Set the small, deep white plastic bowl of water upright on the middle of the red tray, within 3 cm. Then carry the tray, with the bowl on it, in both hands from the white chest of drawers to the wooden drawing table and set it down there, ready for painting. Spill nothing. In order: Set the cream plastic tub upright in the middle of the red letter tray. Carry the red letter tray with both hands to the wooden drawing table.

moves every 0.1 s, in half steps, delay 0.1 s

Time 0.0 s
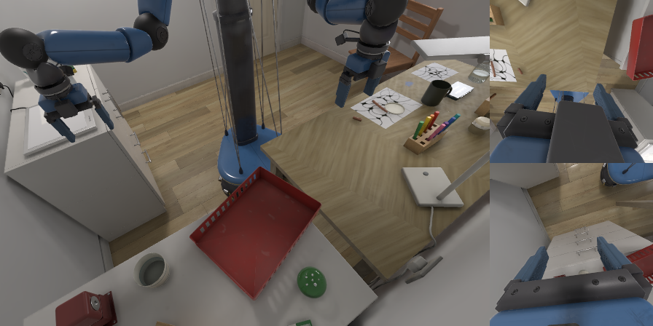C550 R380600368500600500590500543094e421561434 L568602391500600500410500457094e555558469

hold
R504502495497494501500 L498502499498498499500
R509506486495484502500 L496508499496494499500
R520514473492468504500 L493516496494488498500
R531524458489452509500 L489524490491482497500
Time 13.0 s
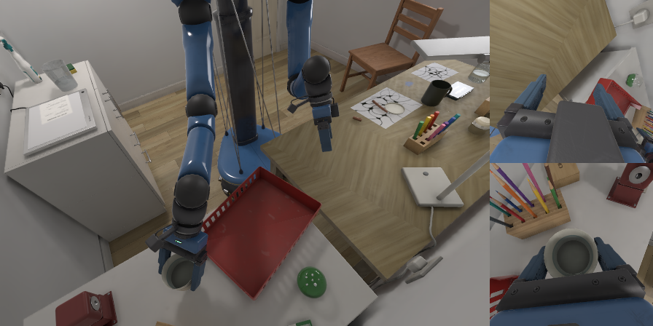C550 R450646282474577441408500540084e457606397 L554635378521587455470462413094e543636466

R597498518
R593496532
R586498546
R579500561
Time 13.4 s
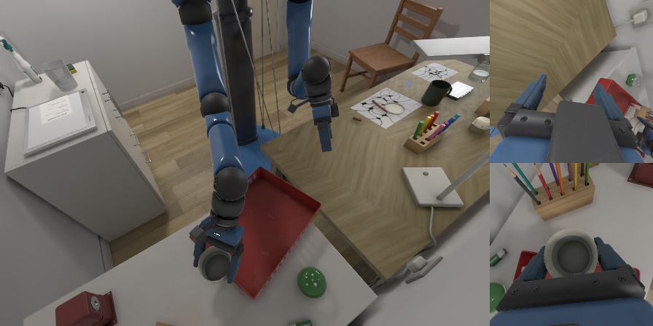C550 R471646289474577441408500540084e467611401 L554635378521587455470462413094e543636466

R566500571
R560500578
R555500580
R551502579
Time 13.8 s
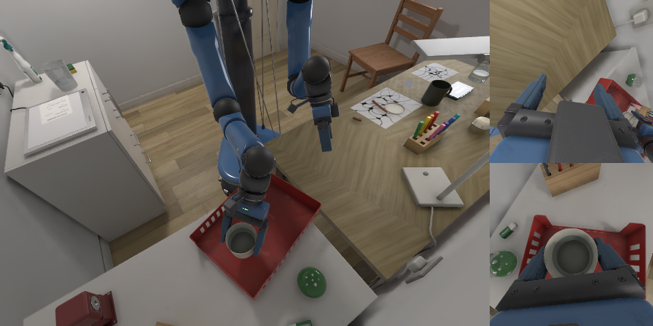C550 R485646306474577441408500540084e473624412 L554635378521587455470462413094e543636466

R544510568
R534516554
R519520532
R508520513
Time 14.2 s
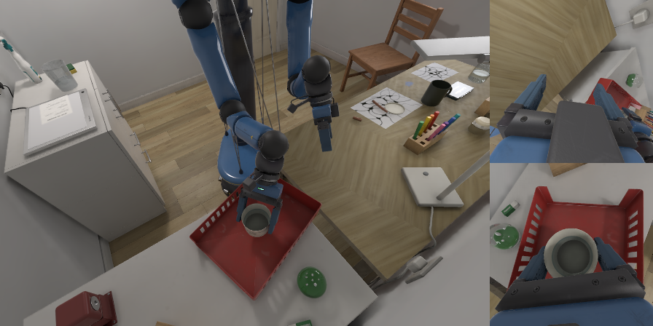C550 R493650318474577441408500540084e475631421 L554635378521587455470462413094e543636466

R502512505
hold
hold
hold
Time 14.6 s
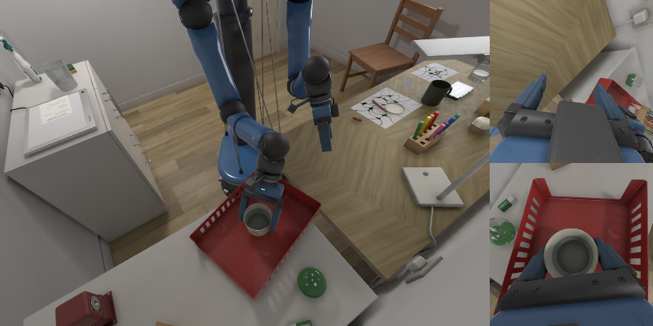C550 R493652318474577441408500540084e475631421 L554635378521587455470462413094e543636466

R500508500
R500516500
R500518500
R500516500
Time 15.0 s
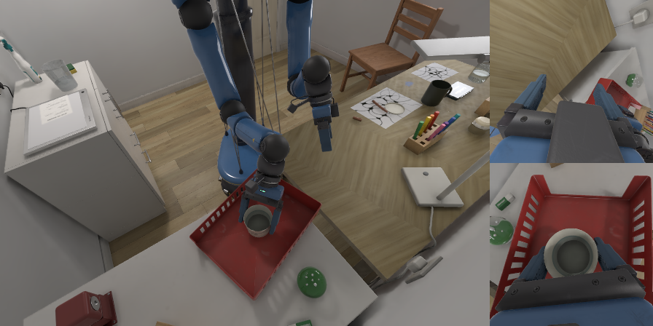C550 R493655318474577441408500540084e475632422 L554635378521587455470462413094e543636466

R500512500
R500510500500500500510
hold
hold
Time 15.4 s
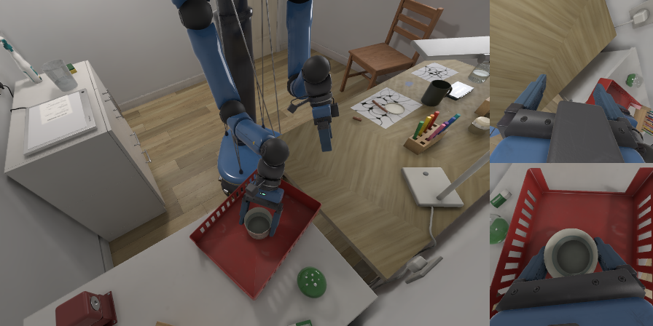C550 R493657318474577441408500540091e475632422 L554635378521587455470462413094e543636466

hold
hold
hold
R502486507
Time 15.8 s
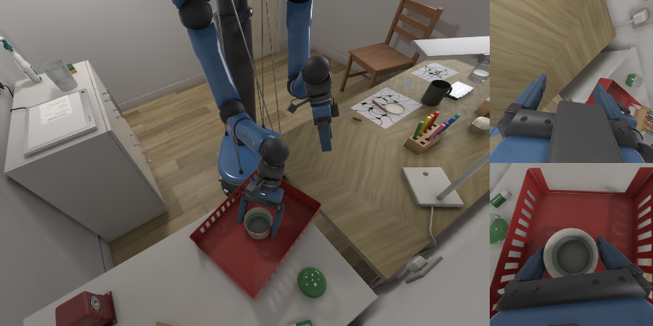C550 R493657318474577441408500540094e475632422 L554635378521587455470462413094e543636466

R506470515
R505448523
R495432526503502499500 L498500499
R466434518505508498500 L487502489503504497500
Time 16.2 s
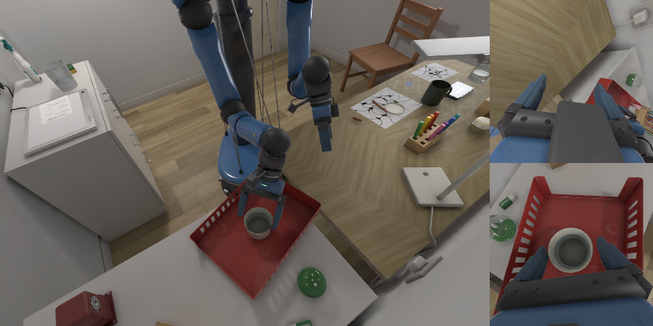C550 R493646322474577442409500540094e476632422 L553636378521587455470462413094e543636466

R437450506508514494460 L470506477507508492460
R424474495511516493460 L450510462512514485460
R424492489511516493460 L435514448513520481460
R431498487508516494500 L428516444515520480460
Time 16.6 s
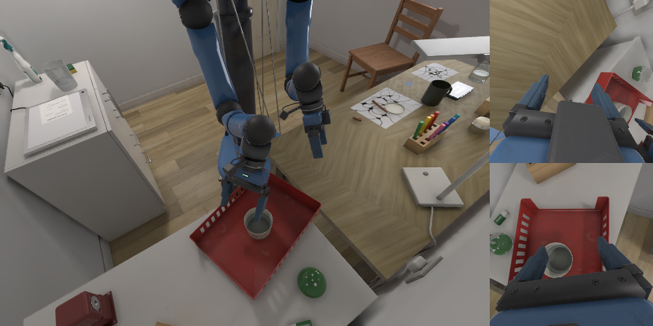C550 R478640322472582450414501550087e470629417 L543638370526588459458472414071e537630460

R434498488508514496460 L428518444515520480465
R436496489508514496463 L428516444517522482500
R434496488508514496500 L430514446516522484500
R429504486508514496500 L435514450515520486500
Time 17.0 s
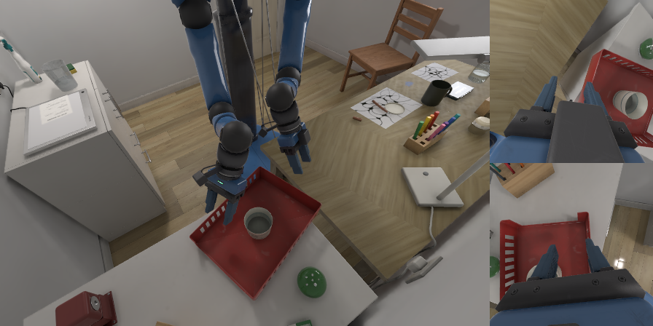C550 R464639319470586459420501560046e464626412 L528642358532588466442490419041e527616451

R429510484508514496500 L445512456513516487500
R450518487505510498500 L465506473507510492500
R473522493503506499500 L484502490503506497500
R491512497 L499500497
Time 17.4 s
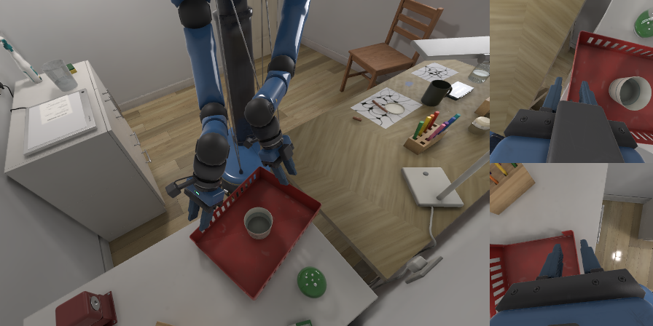C550 R452643316469588465425500566036e459624409 L519644351536588470435501424036e522604445

hold
R502498501
hold
hold
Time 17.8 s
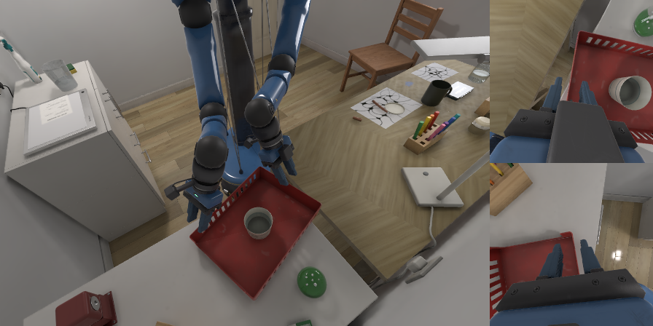C550 R452643316469588465425500566036e459624409 L520644351536588469435500424036e522604445

hold
R498510499 L503510499
R493522496 L508522496
R491536490 L511536493
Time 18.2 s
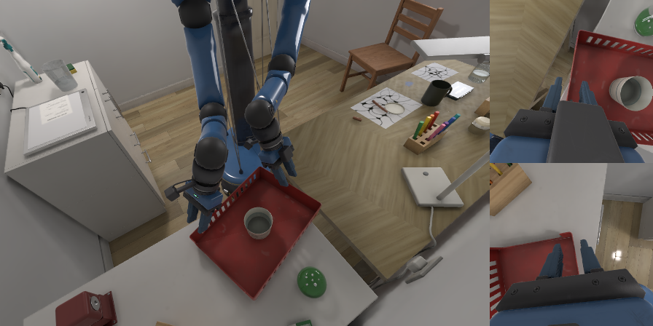C550 R451646316469588465425500566036e459625409 L520646351536588469435500424036e522604445

R489546488 L511546491
R489544490 L511542491
R492534493 L509534492
R493526496 L506526496
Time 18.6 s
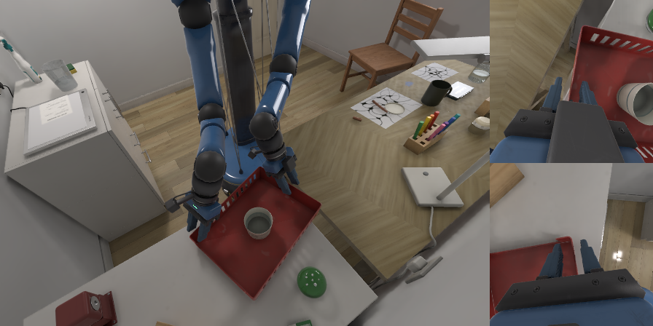C550 R449655313469588465425499566036e457625410 L523655349536588470435500424036e523603444

R495520496 L505520498
R496512499 L503510499
R500502500
hold
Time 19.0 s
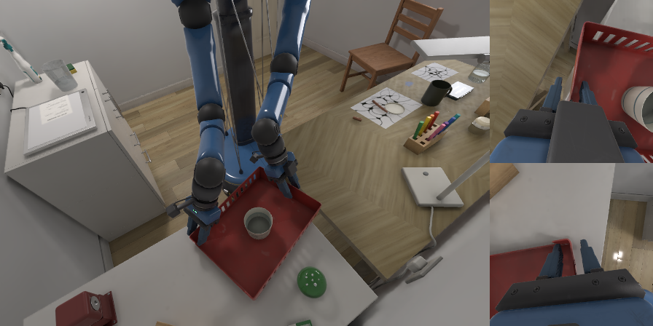C550 R448658313469588465425500566036e457626410 L523658348536588469435500424036e524602444

R500498500500500500464 L500500500500500500464
R500498500
hold
hold
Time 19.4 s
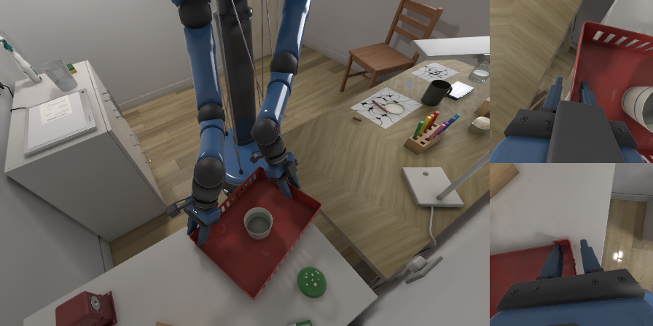C550 R449658313469588465425500566026e457626410 L523658348536588469435500424021e524602443

L499498502
hold
hold
hold
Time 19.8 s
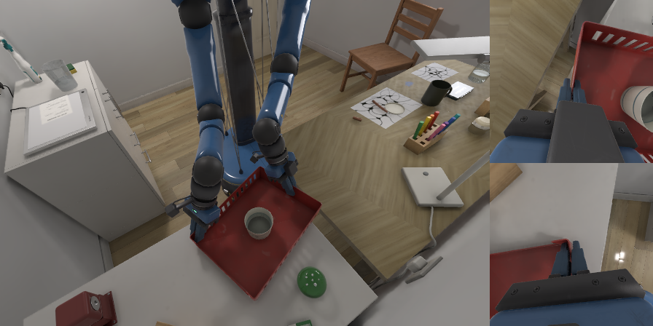C550 R449658312472588463423502564009e456627411 L523658348534589469435499424007e524603444

hold
R497492503 L499490502
R501480504 L501478504
R509468510 L511464510
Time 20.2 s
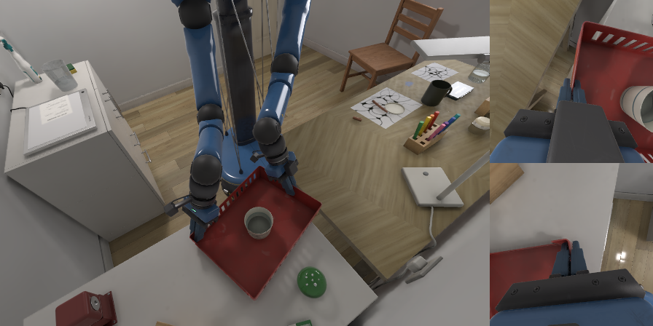C550 R449656313473589463423502563008e456626411 L523657349533590470435499424007e524603443

R523458519 L525456519
R545462535499506508500 L545462536496498492500
R562474547499504508500 L562474553
R575488553 L572486561
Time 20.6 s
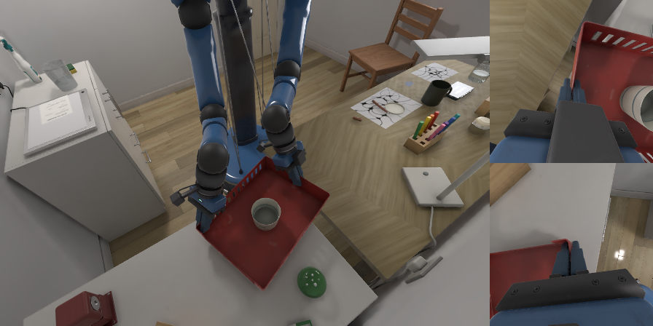C550 R458650319473589463422502563008e460629413 L532650356532590470435498424007e530615449

R579494554499504508500 L575492564499496491500
R579498554499502508500 L577494566499496491500
R579496552 L575494566499496491500
R579496554499502508500 L575494566499496491500
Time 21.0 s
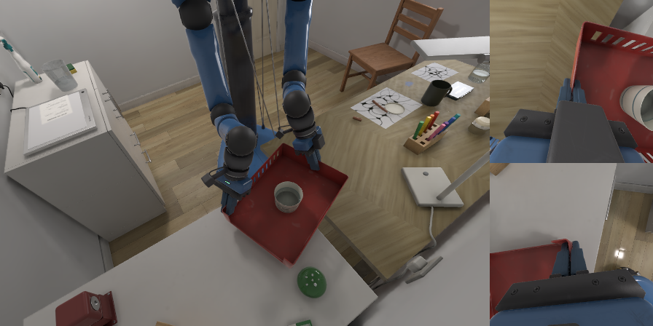C550 R476649331474589463420503561008e468633420 L549650370534590472438499422007e538629459

R581498555499502508500 L577496566499496491500
R581498553499502508500 L576496568499496491500
R582496551499500508500 L574494568499494491500
R582498551499500508500 L574494568499494491500
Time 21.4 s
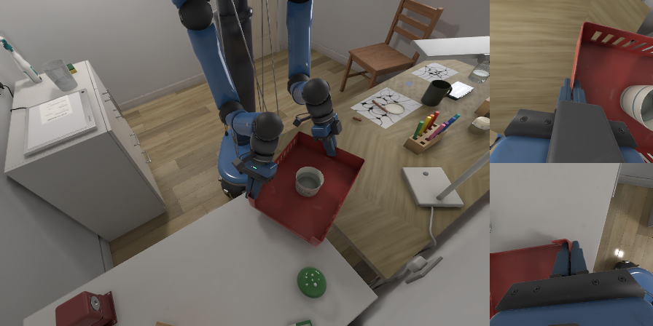C550 R494649342476589462418502557008e475636427 L565650384535590473441499419007e545638469

R582498551499500508500 L574494568499494491500
R582498549499500508500 L572494569499494491500
R582498549499500508500 L573496570499494491500
R582500549499500508500 L572498569498494493500
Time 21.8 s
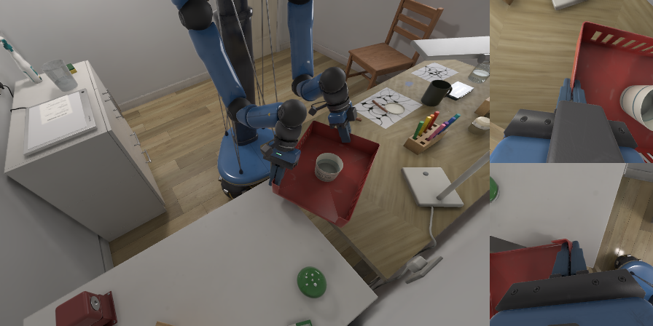C550 R513650353478589461415502552008e483636432 L582650399536590475446499416007e552644478

R583502547497500508500 L572502569499492491500
R583510547497498508500 L572508569499492491500
R583518547499498508500 L569514570499492491500
R580530544497498508500 L566526567499492491500
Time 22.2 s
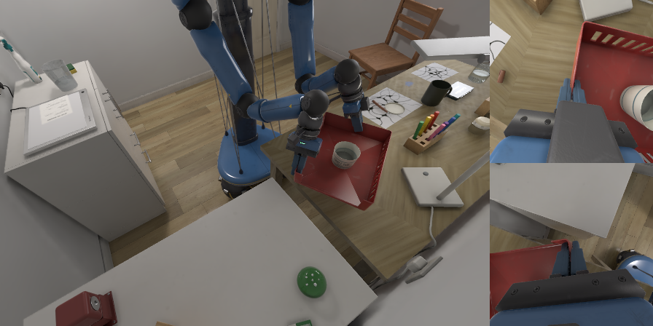C550 R532652363481589459411502546008e491635437 L597653414538590478452499412007e557648488

R573542540497500508500 L560538561499492491500
R555554530497500508500 L545550547499494491500
R538560519 L531558534
R520558511497506508500 L517554518499500491500
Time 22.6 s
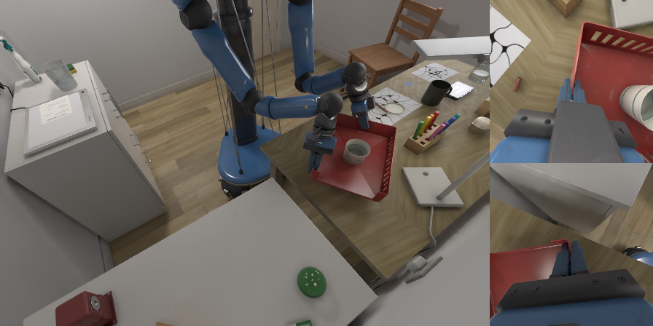C550 R545664370483589458409502541008e495635442 L608664424539590480457498410007e557652499

R505548504 L506544508
R497534501 L501530503
R496520501497508508500 L499518502499502491500
R496514499 L499512502
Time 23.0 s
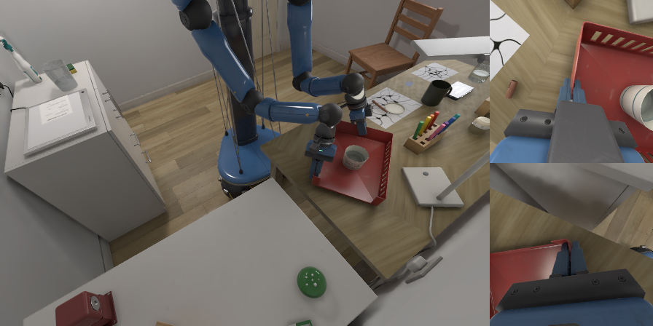C550 R547672371484589458409503541008e494636443 L609672425540590480457499410007e555654503

R496512501 L499510502
L498506499
R494506500
L497500501
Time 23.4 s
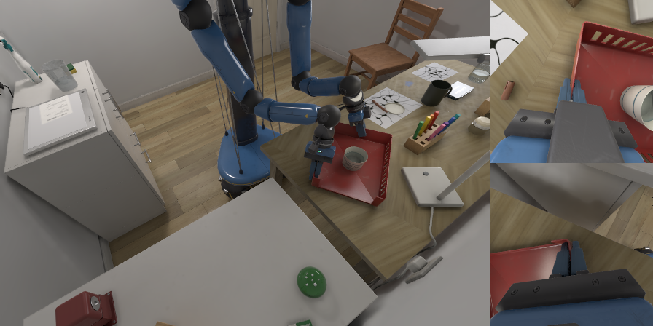C550 R547674371485588456409504541008e493637444 L609674425541589479457498410007e554654505

hold
hold
R496506501 L499504502
R496510501 L499506502
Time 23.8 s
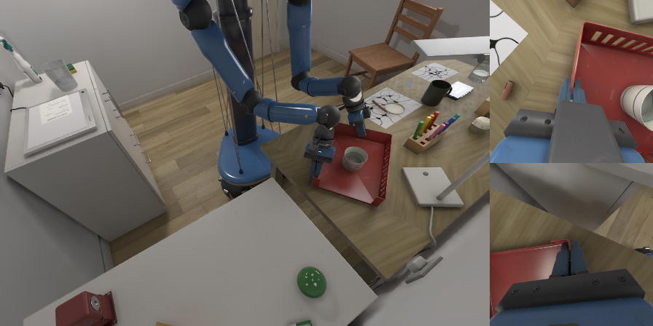C550 R547674371485588456409504541008e493637444 L609674425541588478457498410007e554654505

L497506501
hold
hold
L500500500500500500500
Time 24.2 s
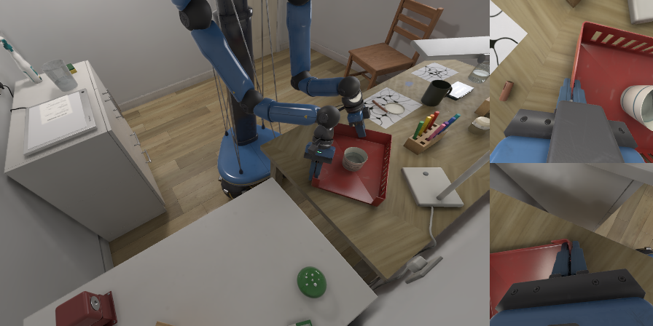C550 R547674371485588455409505541008e493637444 L609675425542588478457498410007e554654505

hold
hold
L500500500
R496506501505508510522 L500500500503500499523
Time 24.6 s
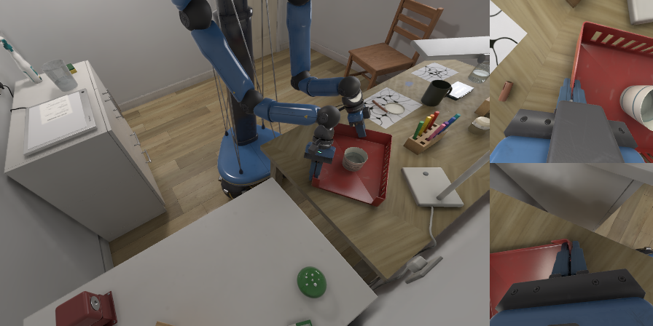C550 R547674371485588456409505541008e493637444 L609675425542588477458497410007e554654506

hold
hold
R494506500
hold
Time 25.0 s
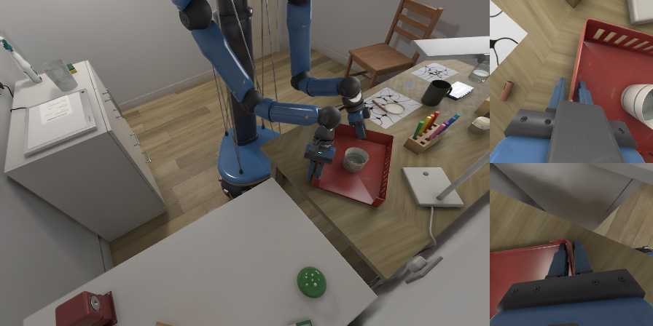C550 R546675371481588457410502543030e494636443 L609675425542588478458498410030e554654505

L500500500500500500500
R497496501
R499486504 L495488502504502499500
R502470505 L490472505
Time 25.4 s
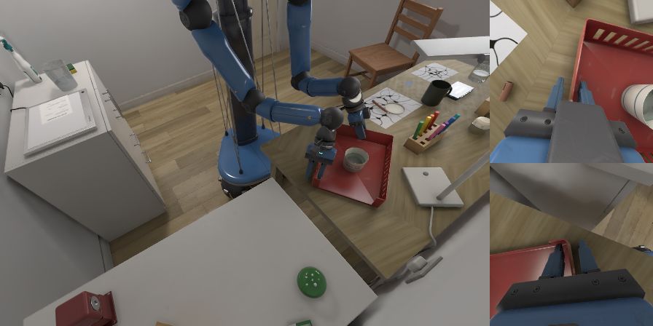C550 R546674371479588458410500544030e495635443 L608674425542588479457499410030e554654505

R511448506 L487448506499502497500
R515430505 L485426507495500496500
R523422495 L484416505489500496500
R529426484 L484418503483500494500
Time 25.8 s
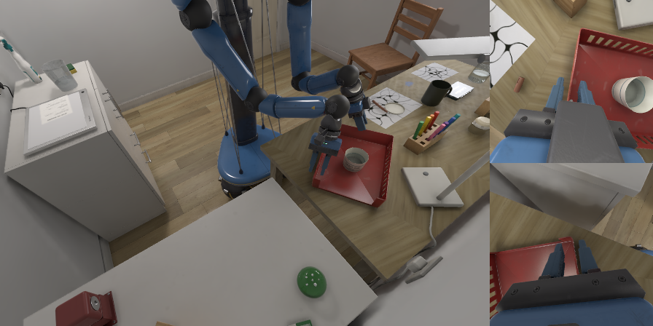C550 R549660371479588458410500544030e499631441 L605659427544586475456496410030e554654503

R527440482 L486434504486500493500
R520458486 L490452503491500495500
R509478492 L495474502
hold
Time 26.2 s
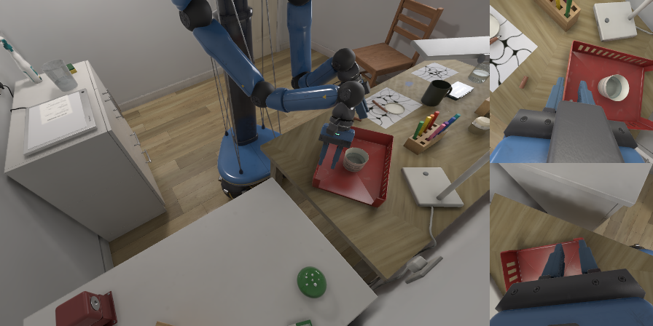C550 R554650368479588458410500544030e505624437 L603648427547582468456491411030e554653501

L500498500
hold
hold
hold
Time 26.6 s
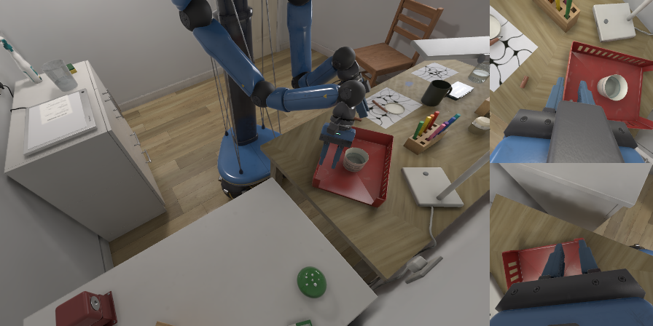C550 R554650368479588458410500544030e505624437 L603648427547582469456491411030e554653501

hold
hold
hold
hold
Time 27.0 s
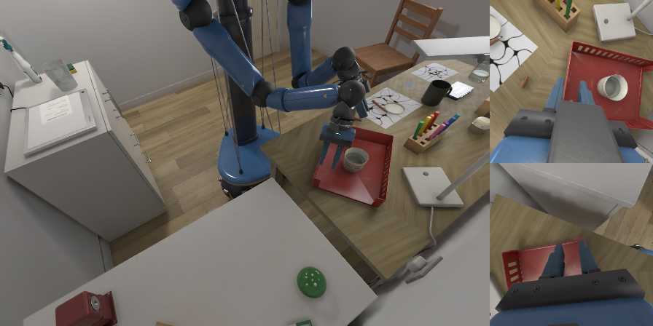C550 R554650368479588458410500544030e505624437 L603648427547582469456491411030e554653501

hold
hold
hold
hold
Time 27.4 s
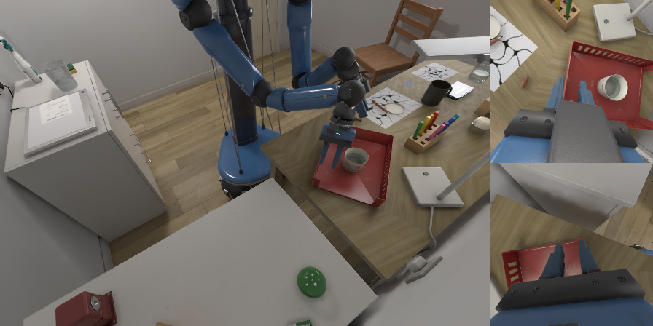C550 R554650368479588458410500544030e505624437 L603648427547582469456491411030e554653501

done
